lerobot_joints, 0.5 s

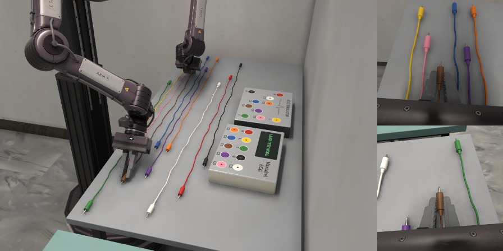R joints 22 39 -72 77 -53 -82 12, 335 -351 19, 12 -69 -71, -98 -18 0, 11. L joints 47 39 -124 81 -74 -46 79, 195 424 21, -13 70 -70, 98 18 0, 11. Torso joints 913. Base. Camera 888 -1051 751, -37 76 -54, 90 43 0
{"right_j1.pos": 21.8, "right_j2.pos": 38.7, "right_j3.pos": -72.1, "right_j4.pos": 76.9, "right_j5.pos": -52.6, "right_j6.pos": -81.9, "right_j7.pos": 11.9, "right_grip.pos": 10, "left_j1.pos": 47.0, "left_j2.pos": 38.8, "left_j3.pos": -123.8, "left_j4.pos": 81.4, "left_j5.pos": -73.8, "left_j6.pos": -46.0, "left_j7.pos": 78.9, "left_grip.pos": 10, "t1.pos": 913.0, "forward.pos": 0.0, "left.pos": 0.0, "turn_left.pos": 0.0}

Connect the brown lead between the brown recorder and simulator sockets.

{"right_j1.pos": 17.6, "right_j2.pos": 50.9, "right_j3.pos": -60.2, "right_j4.pos": 100.8, "right_j5.pos": -56.2, "right_j6.pos": -77.7, "right_j7.pos": 17.3, "right_grip.pos": 0, "left_j1.pos": 61.6, "left_j2.pos": 58.4, "left_j3.pos": -116.6, "left_j4.pos": 106.2, "left_j5.pos": -72.0, "left_j6.pos": -41.0, "left_j7.pos": 70.2, "left_grip.pos": 0, "t1.pos": 913.3, "forward.pos": 0.0, "left.pos": 0.0, "turn_left.pos": 0.0}
